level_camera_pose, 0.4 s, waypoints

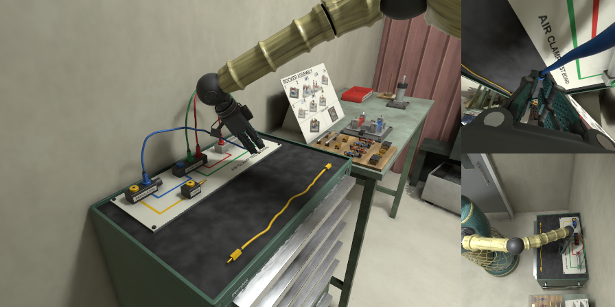R 62 403 821, 51 83 21, -15 -15 98, 12. Base. Camera 486, -2 47 88, 100 3 0
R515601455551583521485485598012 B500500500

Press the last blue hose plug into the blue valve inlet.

R503588449517597518518479596000
